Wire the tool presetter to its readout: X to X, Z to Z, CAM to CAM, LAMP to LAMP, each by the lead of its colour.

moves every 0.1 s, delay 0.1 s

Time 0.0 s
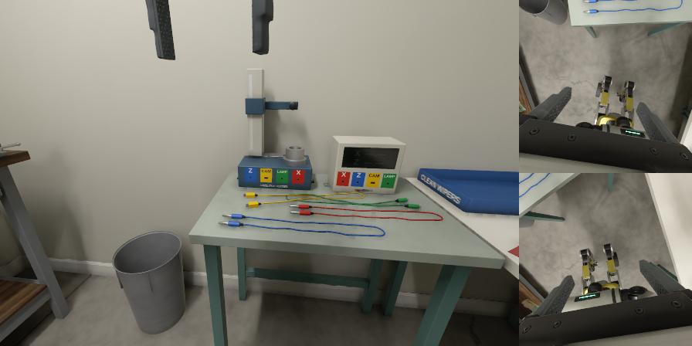C521 R555493276500600500592500461110e578473217 L485493317500600500592500461110e436473277 E522521

hold
R500498500 L500498500
R500494500e500494500 L500494500e500494500
R500489500e500488500 L500489500e499488500
R500484500e501483499 L500484500e499483500
R500479500e500480500 L500480500e500480500
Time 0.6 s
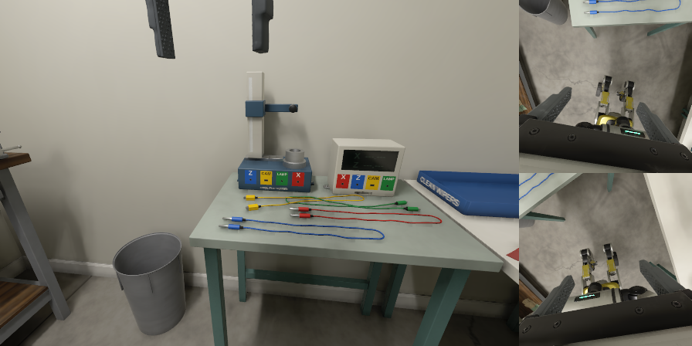C521 R555493276500600500592500461110e577474217 L485493317500600500592500461110e436474277 E522521

R500475500e498478501 L500475500e502478500
R500474500e496477501 L500474500e504477498
R500477500e499479500 L500477500e502478499
R500478500e498478499 L500478500e502478498
R500480500e501480500 L500480500e499480501
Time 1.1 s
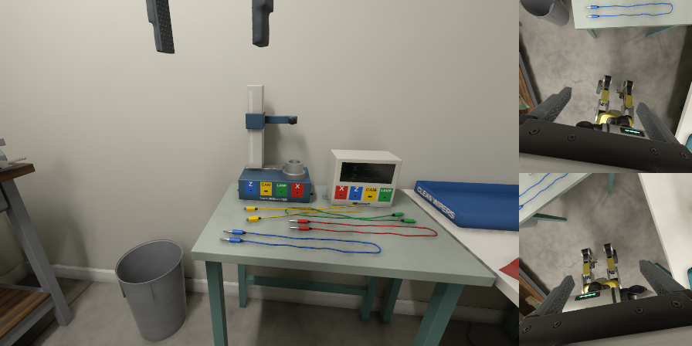C521 R555491276500600500592500461110e577474217 L485491317500600500592500461110e437474277 E522521

R500480500e501480500 L500480500e499480501
R500480500e500479500 L500480500e501479499
R500479500e498478499 L500479500e502478498
R500480500e501480500 L500480500e499480501
R500480500e501480500 L500480500e499480501
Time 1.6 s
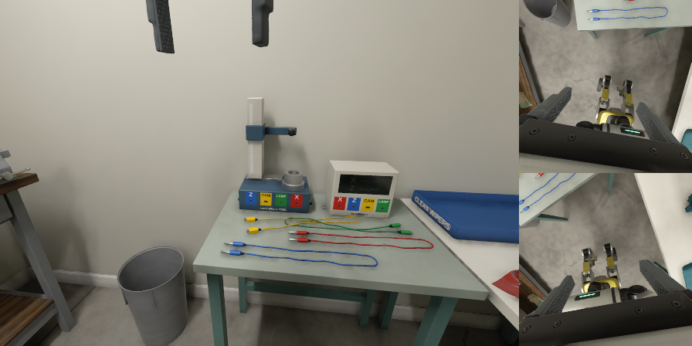C521 R555491276500600500592500461110e576473217 L485491317500600500592500461110e437473276 E522521

R500480500e501480500 L500480500e500480500
R500480500e501480500 L500480500e500480500
R500479500e499479500 L500479500e501479499
R500479500e499479500 L500479500e500479500
R500479500e500479500 L500479500e499479500
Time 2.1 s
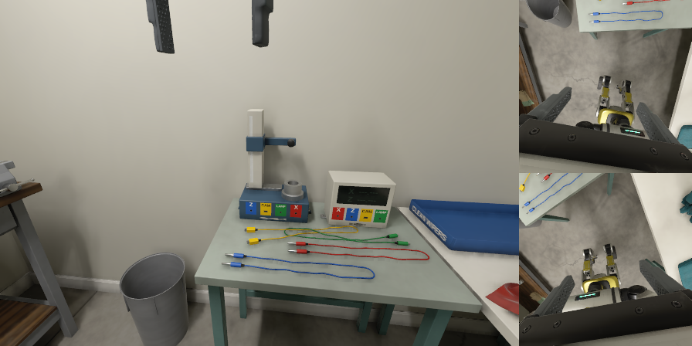C521 R555491276500600500592500461110e576474217 L485491317500600500592500461110e437474276 E522521

R500480500e502480501 L500480500e499480501
R500482500e503481501 L500482500e498481503
R500485500e503481499 L500485500e496481502
R500489500e502484498 L500489500e496484500
hold
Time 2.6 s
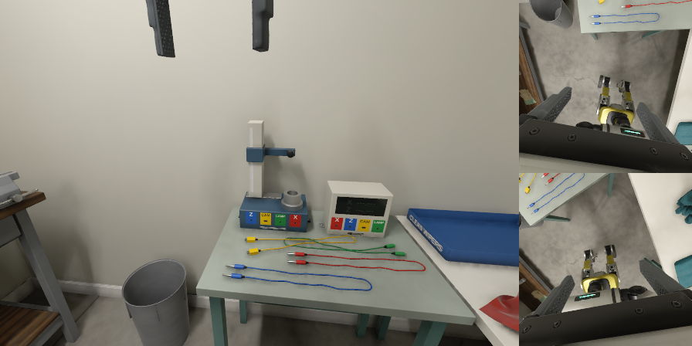C521 R555493276500600500592500461110e577474217 L485493317500600500592500461110e436474277 E522521

hold
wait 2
L500499500
hold
R499500501
R497501502500501502500
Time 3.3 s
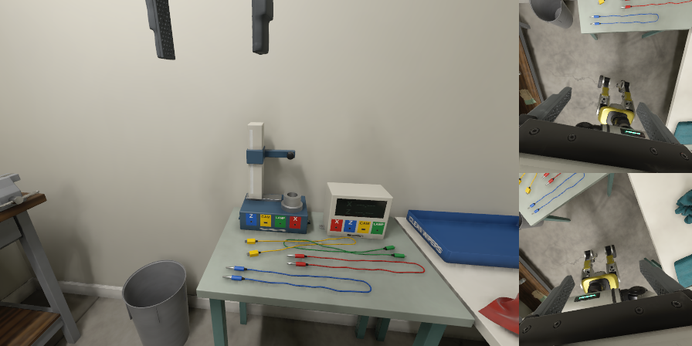C521 R555493276500600500592500461110e578473217 L485493317500600500592500461110e436473277 E522521

R493502504501503505500
R488504506502504508500
R484506508502506512500
R479506509501508515500
R474504510500510518500
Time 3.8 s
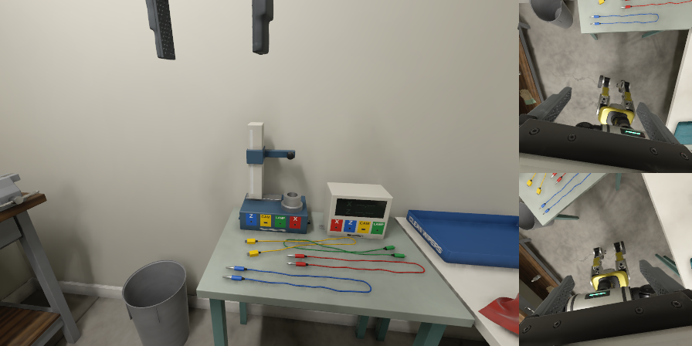C521 R550495278488599503589512455110e580474217 L485493317500600500592500461110e436473277 E522521

R470502511498512521500
R467499511496515525500
R464495511494518529500
R463489511490520531500
R464483511485522534500
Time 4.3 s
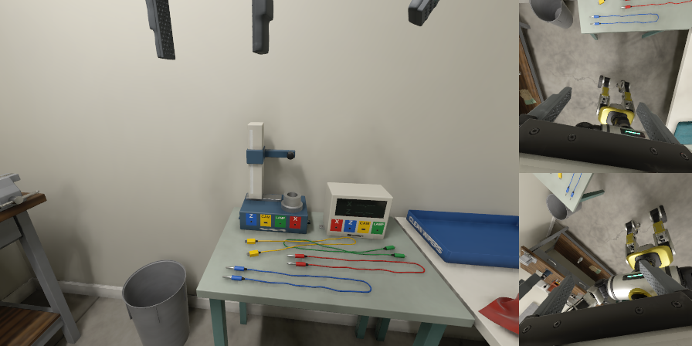C521 R533495284449586507562542434110e585477219 L485493317500600500592500461110e436473277 E522521

R467476513480524537500
R472469516475525539500
R480465519469525541500
R490462523463525543500
R501463529457524544500
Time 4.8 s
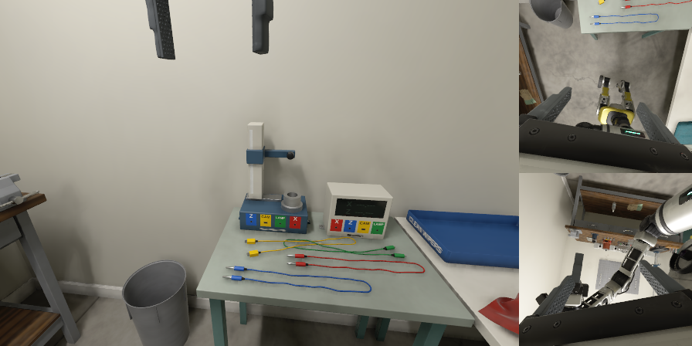C521 R517481292409538514496527404110e594483221 L485493317500600500592500461110e436473277 E522521

R512468535453522545500
R523476539449520546500
R533487543446518547500
R540502545444517548500
R544520546446517545500
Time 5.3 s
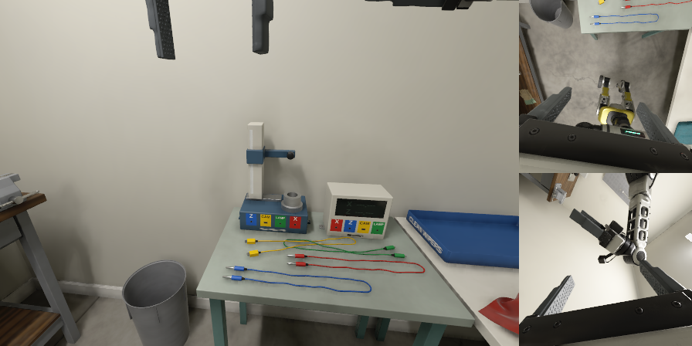C521 R525467312413483547479428434110e603491222 L485493317500600500592500461110e436473277 E522521

R546540546453519538500
R547558544460521527500
R546573538463521517500
R541582527463520512500e509516504
R535587513463518510500e511520505
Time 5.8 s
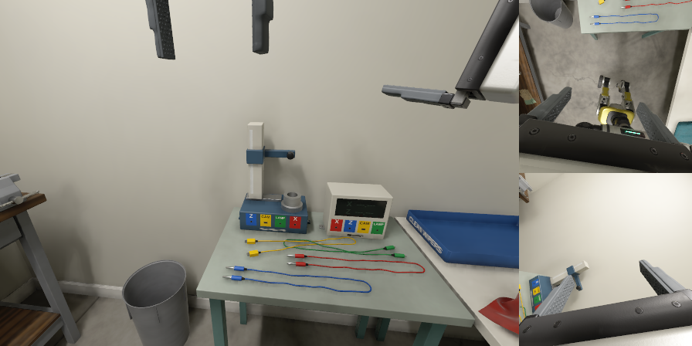C521 R550492335450495586529405511110e610501223 L485493317500600500592500461110e436473277 E522521

R528591500462515508500e510519504
R523588489463513506500e508517503
R517583479464511505500e507516502
R512576470465509504500e506515502
R507568464467506503500e505512501
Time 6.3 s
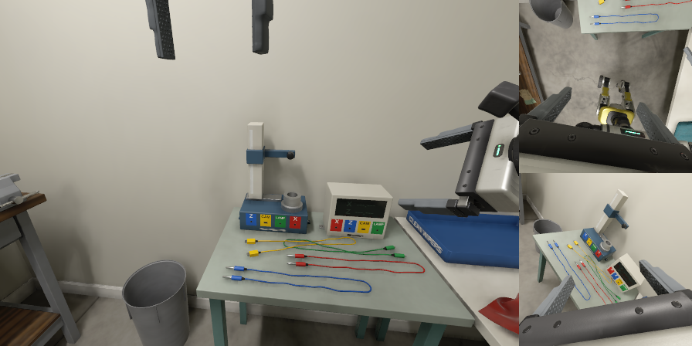C521 R565539333471550582552436557110e615511225 L485493317500600500592500461110e436473277 E522521

R503559461470504503500e505512500
R502550460472503502500e505512500
R501542461475502502500e504511500
R502533464478501502500e504511499
R504526469482501501500e504511498
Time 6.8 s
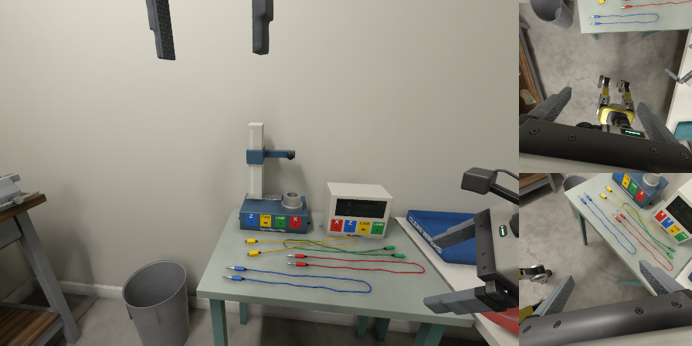C521 R566570312472584546560477577110e618518225 L485493317500600500592500461110e436473277 E522521

R505520475486501501500
R506515481489501501500
R505510487492501501500
R503506493495500500500
R501503497498500500500
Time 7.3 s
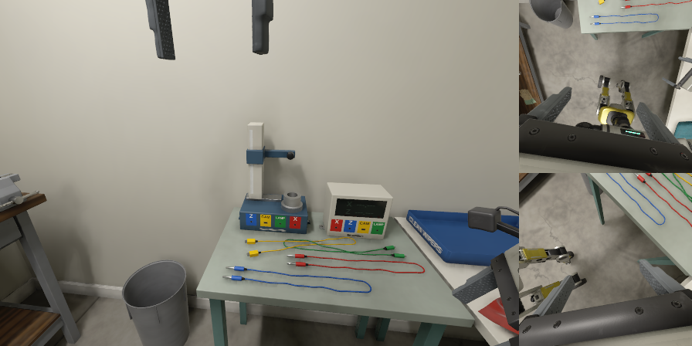C521 R569580300470592525562499579110e620522223 L485493317500600500592500461110e436473277 E522521

hold
hold
hold
B503500507
B510500519
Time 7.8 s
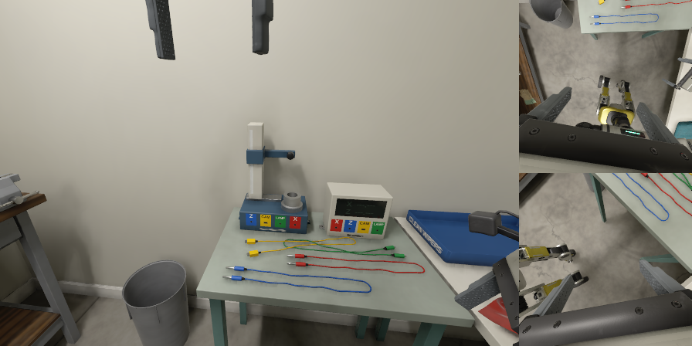C521 R569581299470593523562500579110e620523223 L485493317500600500592500461110e436473277 E522521

B518501534
B525501547
R499500502 L499501502 B530501558
B534502566
L499500500 B537503571
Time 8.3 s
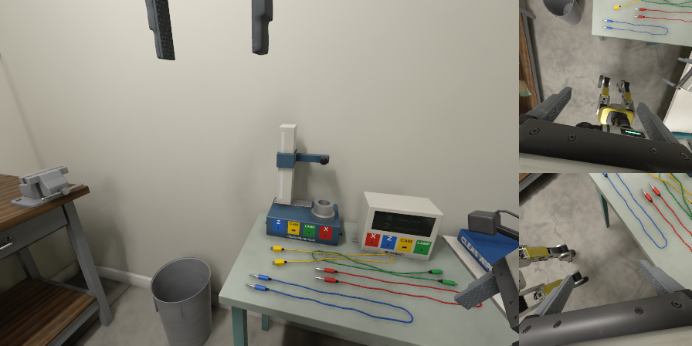C521 R569580299470593523561500579110e619523219 L484493317500600500592500461110e436473277 E522521

B538503572
B536502570
R500500500 B533502566
B530502558
B525501548
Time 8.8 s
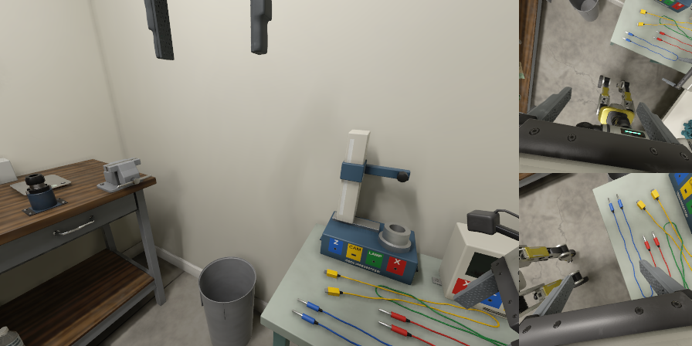C521 R569581299470593523561500579110e619522219 L484493317500600500592500461110e436473277 E522521

B518500535
B510500521
R501499498 L501499498 B505500506
R501500498 B511500493
B525500482
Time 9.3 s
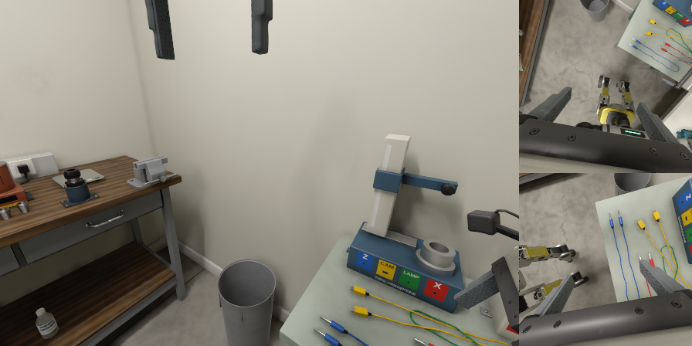C521 R569580299470593523561500579110e620523224 L485493317500600500592500461110e435473277 E522521

B540499474
B551499467
L502501502 B555498464
B553498465
B546499470
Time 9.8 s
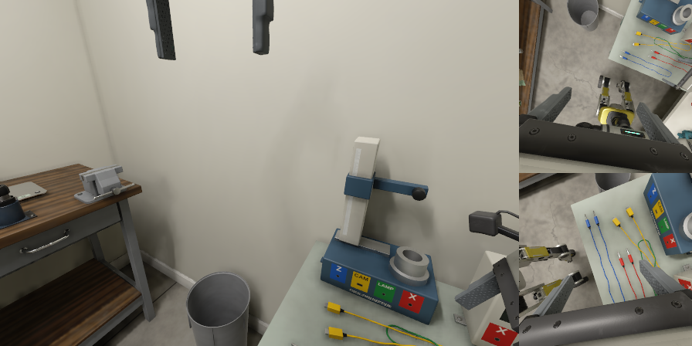C522 R569581299470593523562500579110e618523222 L485493317500600500592500461110e434473273 E522521

R500499499 B534500478
B518500488
L498499497
hold
hold
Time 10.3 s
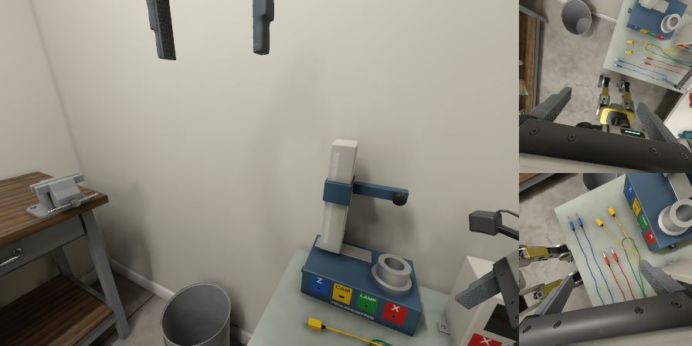C522 R569581299470593523561500579110e620523223 L485493317500600500592500461110e436473277 E522521

hold
R500501501
hold
hold
R501507501500499500460
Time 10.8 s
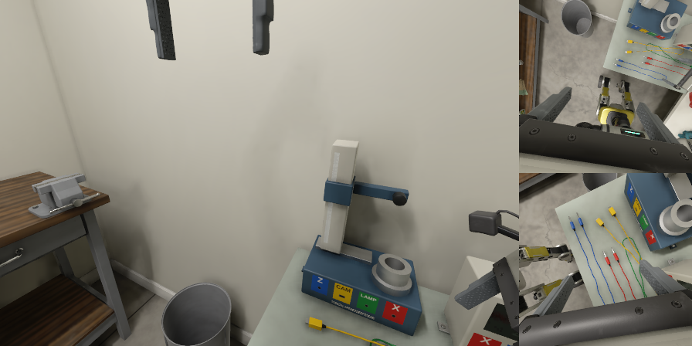C521 R569581299470593523562500579110e620523223 L485493317500600500592500461110e436473277 E522521

R502516503500498500460
R502525504500497500460
R502532505500497500460
R503539506500496500466
R503542507500496500500e498515514
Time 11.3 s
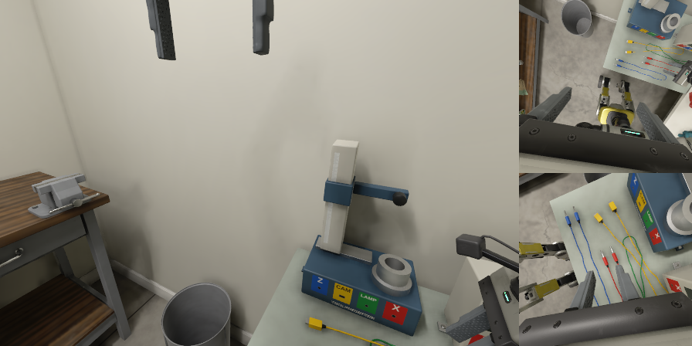C521 R570593301469593521558500582031e620527226 L485493317500600500592500461110e436473277 E522521

R503543507500496500500e497515515
R503543507501495500500e497516514
R504544507501495500500
R504542507500496499500
R503533505500497499500
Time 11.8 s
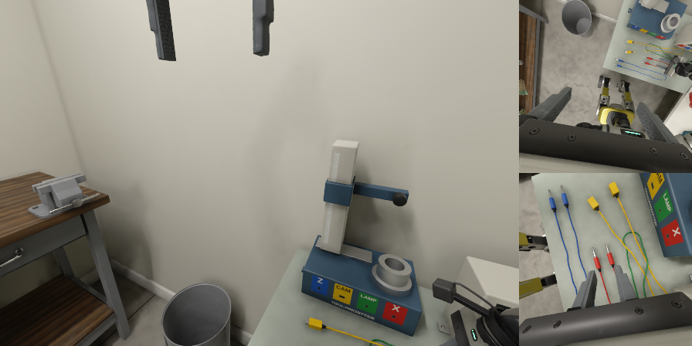C521 R572617305467593519550500586031e619537234 L485493317500600500592500461110e435473277 E522521

R502522503500498500500
R501511502
hold
hold
hold
hold
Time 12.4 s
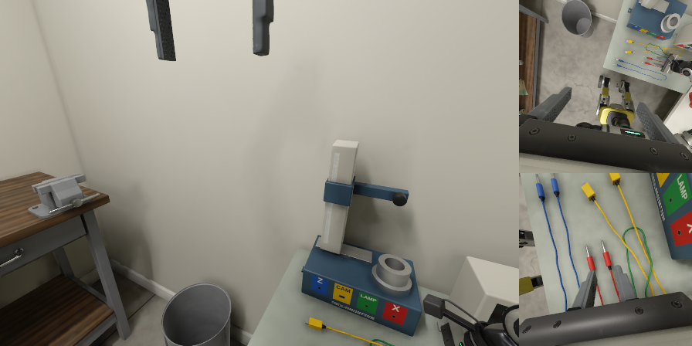C521 R573625306467593518548500588031e617542237 L485493317500600500592500461110e436473277 E522521

E498502
R500500500500499500500 E482514
E452537
E419563
E393582
E383590
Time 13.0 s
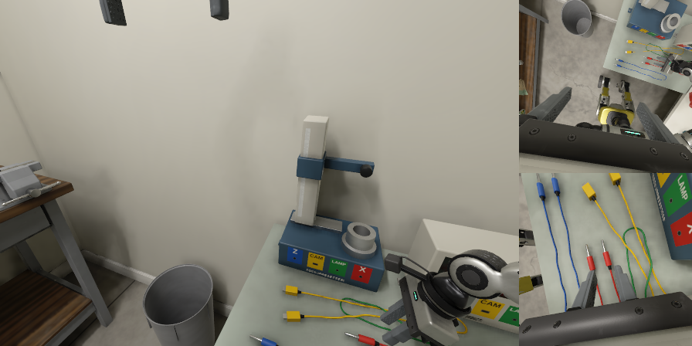C529 R558622318465593512532500595031e614539257 L470490314500600500597500477110e428470266 E513528

E392583
E418563
hold
hold
hold
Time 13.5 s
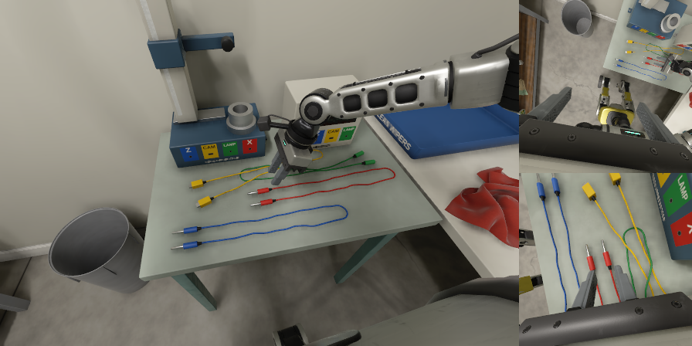C551 R505613339463593492481500598031e583530314 L430481292500600500596500528110e417461230 E483551

hold
hold
hold
hold
R499505501500498500500
R498511503500496500500
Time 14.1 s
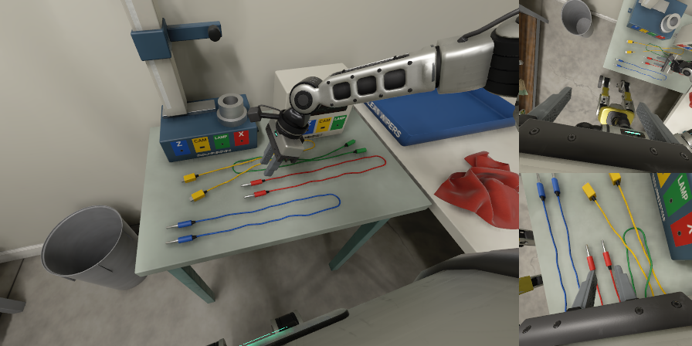C552 R502613340464593492478500598031e580530317 L428481290500600500595500531110e417460228 E482552

R494521502500496500500
R490528500500497500500e483514506
R491527498e484512505
R492521498
R495514499
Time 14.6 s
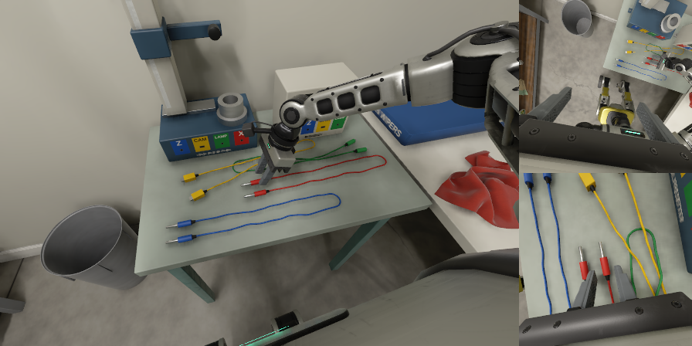C553 R498624340464593489473501596031e574536319 L428480290500600500595500531110e417460228 E482552

R496510499
R498506500
R499503499
R499503499
hold
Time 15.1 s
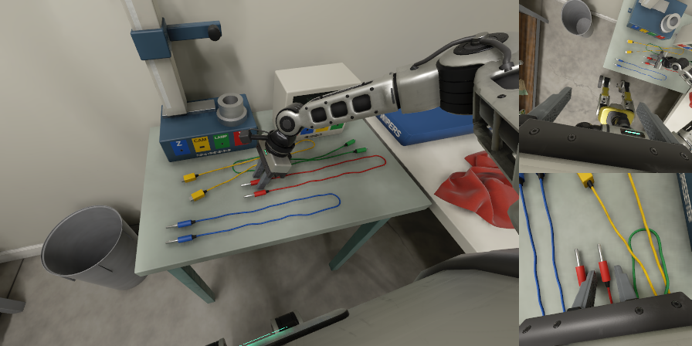C552 R497628340464593490473500596031e571539320 L428480290500600500595500531110e417460228 E482552

R499503499500499500470
hold
hold
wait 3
R500496500
R500488500500501500500
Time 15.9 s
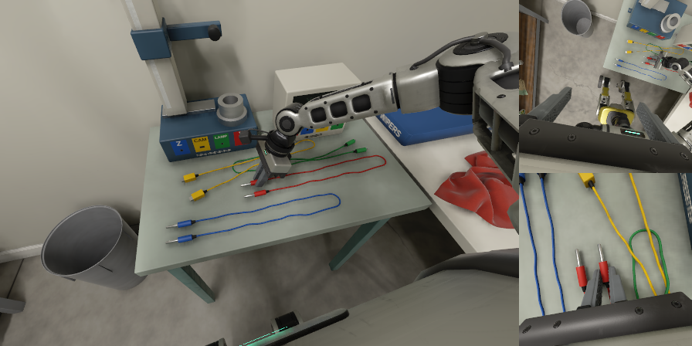C552 R496628340464593490472500596013e571539320 L428480290500600500595500531110e417460228 E482552

R502478501500504500500
R505472502500507500500
R508472504500511500500e515478496
R510474506500516500500
R511478507499518500500
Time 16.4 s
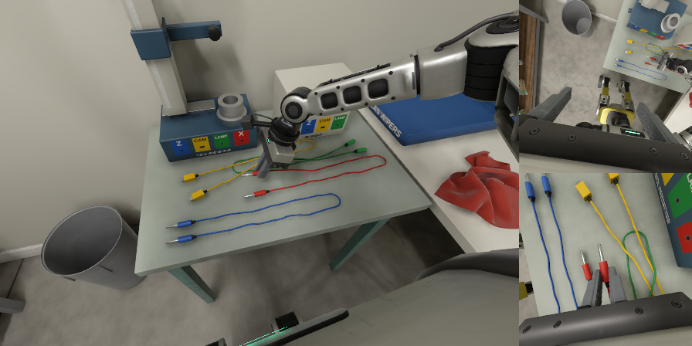C552 R498617341463593494483500598013e576531318 L428481290500600500595500531110e417460228 E482552

R511484507499518500500
R511489507500518500500
R511493506500518500500
R511497506500518500500
R512499506500518500500
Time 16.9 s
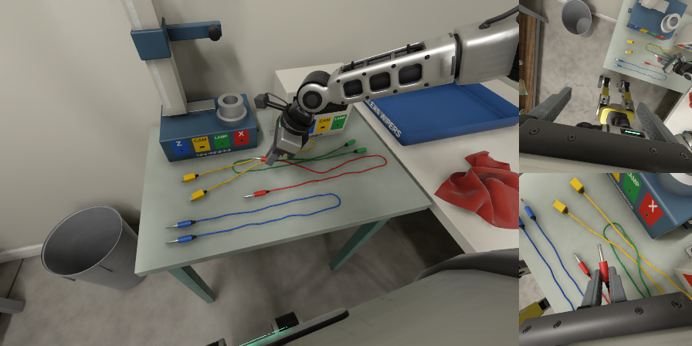C552 R504609344463593506517500599013e584525315 L428481290500600500595500531110e417460228 E482552

R512500506500518500500e509502495
R511500506500518500500e510503495
R511500506500518500500
R512500506500518500500
R512501506500518500500
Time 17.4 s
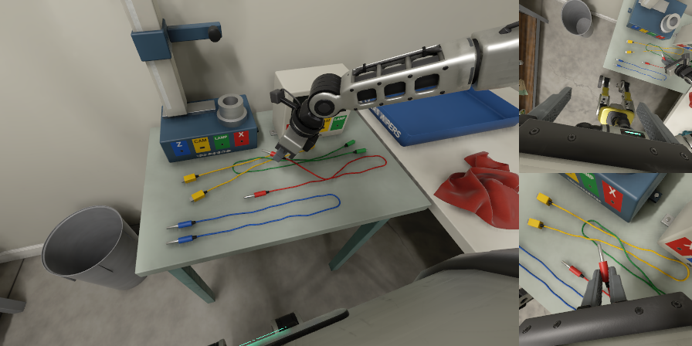C552 R511609348467593518549500587013e588526313 L428481290500600500595500531110e417460228 E482552

R512500506500519500500
R513500506500519500500
R513501506500518500500
R513502506500518500500e503499498
R514503506500518500500
